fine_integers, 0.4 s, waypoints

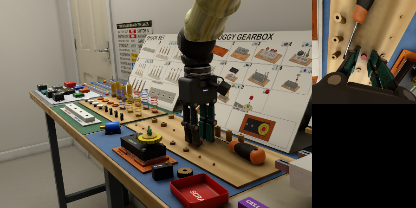R 836 -144 25, 1 0 -100, -94 33 0, 30. Camera 213 -556 291, 73 64 -24, 65 -76 -6
83593,-14440,2452,-18185,25545,-15,3046

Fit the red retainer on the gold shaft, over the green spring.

83581,-14380,2148,-18177,25544,-3,3046
